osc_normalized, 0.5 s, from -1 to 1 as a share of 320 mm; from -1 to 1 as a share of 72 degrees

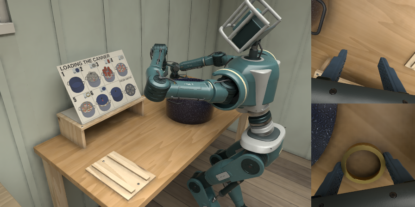R 595 -191 14, 0 -1 -100, -77 64 0, 72. L 378 258 258, 0 0 -100, -23 97 0, 58. Base. Camera -333 1158 765, 56 -69 -45, -77 -64 1

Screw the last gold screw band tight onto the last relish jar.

[-0.045, 0.028, 0.302, 0.000, -0.001, 0.105, -0.13, 0.000, 0.000, 0.000, 0.000, 0.000, 0.000, -0.05, 0.000, 0.000, 0.000]
